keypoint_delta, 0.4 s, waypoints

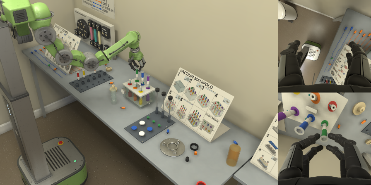R -8 995 1707, 12 98 18, -89 3 45, 20, tips 19 -19 146, 18 17 147, -18 12 145, -18 -12 145. L -1027 919 2169, 0 100 -1, 54 0 84, 126, tips 18 74 147, 18 -74 147, -18 -74 147, -18 74 147. Base. Camera 1204, 0 58 82, 100 0 0

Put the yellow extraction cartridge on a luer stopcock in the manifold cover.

R499495499505499499496499503t500498500i500503500m500508501r500492502 L500500500500500500500500500 B500500500
